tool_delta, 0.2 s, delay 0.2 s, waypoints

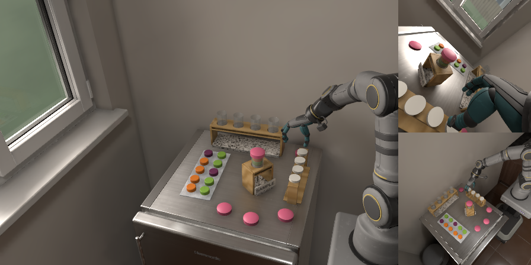R 270 751 1040, 0 100 1, -85 -1 53, 57, tips 13 5 104, 18 74 105, 3 74 105. Base. Camera 906, -5 55 83, 100 8 0

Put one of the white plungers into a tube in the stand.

R511476528501500488501t500500500m500501500 B500500500
